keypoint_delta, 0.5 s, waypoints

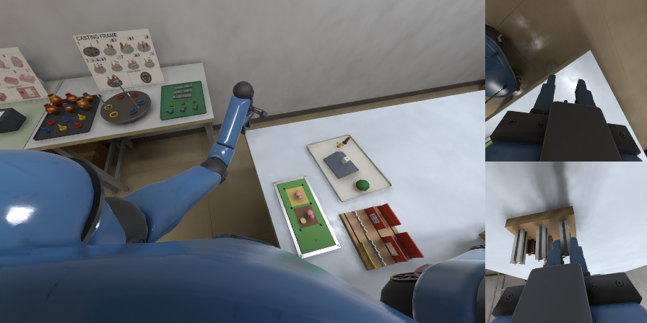R 967 631 78, 49 85 19, -37 0 93, 16. L 13 600 567, 5 99 11, 53 -12 84, 36. Base. Camera 706, 0 85 53, 100 0 0

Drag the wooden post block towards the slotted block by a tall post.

R483500494494499515506499486 L500500501 B500500500
